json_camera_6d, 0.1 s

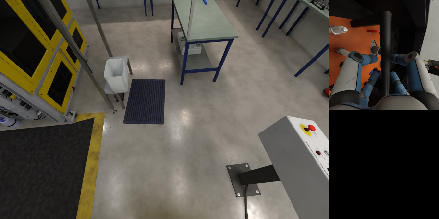R -794 1596 -143, 18 98 9, -60 19 -78, 53, tips 0 -36 157, 36 0 158, 0 36 157, -36 0 158. Base. Camera 985, -1 -53 -85
{"arm": {"position": [-0.794, 1.596, -0.143], "rotation": [0.782, -0.088, -0.617, -0.595, 0.186, -0.782], "gripper": 0.053, "thumb": [0.000, -0.036, 0.157], "index": [0.036, 0.000, 0.158], "middle": [0.000, 0.036, 0.157], "ring": [-0.036, 0.000, 0.158]}, "base": [0.000, 0.000, 0.000]}

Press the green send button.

{"arm": {"position": [-0.799, 1.571, -0.146], "rotation": [0.782, -0.088, -0.617, -0.596, 0.186, -0.781], "gripper": 0.053, "thumb": [0.000, -0.036, 0.157], "index": [0.036, 0.000, 0.157], "middle": [0.000, 0.037, 0.158], "ring": [-0.036, 0.000, 0.158]}, "base": [0.000, 0.000, 0.000]}
